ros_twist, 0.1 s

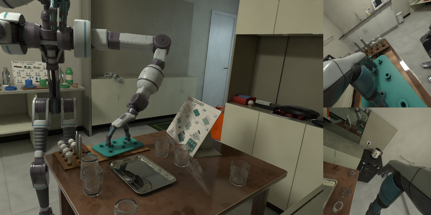R 683 123 621, 0 0 -100, 100 0 0, 119, tips 21 -14 152, 30 130 154, 6 130 155. L 391 380 49, 2 -2 -100, -45 89 -2, 119, tips 21 12 152, 30 -127 154, 5 -128 154. Base. Camera 1634 207 572, -92 31 -24, 30 95 7

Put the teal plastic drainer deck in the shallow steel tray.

right_twist: {linear: {x: 0.000, y: 0.000, z: 0.000}, angular: {x: 0.00, y: 0.00, z: 0.00}}
right_gripper: {position: 0.119}
right_thumb: {thumb_x: 0.000, thumb_y: 0.000, thumb_z: 0.000}
right_index: {index_x: 0.000, index_y: 0.000, index_z: 0.000}
right_middle: {middle_x: 0.000, middle_y: 0.000, middle_z: 0.000}
left_twist: {linear: {x: 0.005, y: 0.003, z: -0.005}, angular: {x: 0.00, y: 0.00, z: 0.00}}
left_gripper: {position: 0.119}
left_thumb: {thumb_x: 0.000, thumb_y: 0.000, thumb_z: 0.000}
left_index: {index_x: 0.000, index_y: 0.000, index_z: 0.000}
left_middle: {middle_x: 0.000, middle_y: 0.000, middle_z: 0.000}
cmd_vel: {linear: {x: 0.000, y: 0.000}, angular: {z: 0.00}}
